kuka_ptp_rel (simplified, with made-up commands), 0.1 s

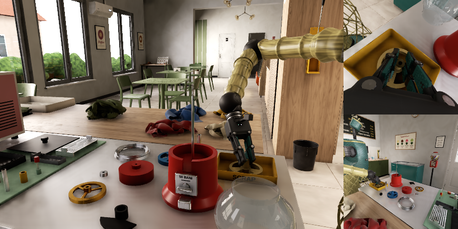R joints 94 79 56 130 -67 -34 -61, 490 -230 55, 4 71 -71, 100 -6 -1, 20. Torso joints 684. Base. Camera 903 513 415, -19 -95 -24, -98 20 -2

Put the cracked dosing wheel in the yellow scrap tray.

PTP_REL {A1 0.31, A2 0.58, A3 0.14, A4 0.02, A5 0.43, A6 -0.66, A7 -0.44}
GRIP(47.8)
